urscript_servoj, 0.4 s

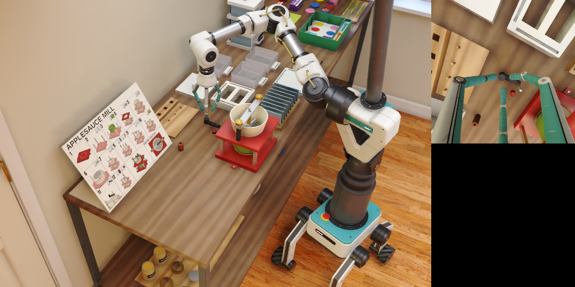R joints 66 122 -56 103 -71 83 62, 331 -596 846, 0 0 -100, -25 97 0, 34, tips 0 -23 200, 20 12 199, -20 12 199. Torso joints 156. Base. Camera 1375 553 2119, -50 -53 -69, -73 69 0
servoj([1.1462, 2.1243, -0.9833, 1.8021, -1.2437, 1.4573, 1.0832])
rq_move(206)
set_thumb([0.000, -0.023, 0.200])
set_index([0.020, 0.012, 0.199])
set_middle([-0.020, 0.012, 0.199])
set_torso([0.156])
set_base([0.000, 0.000, 0.0000])

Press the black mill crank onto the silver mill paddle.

servoj([1.1499, 2.1172, -0.9944, 1.8024, -1.2507, 1.4527, 1.0790])
set_base([0.000, 0.000, 0.0003])
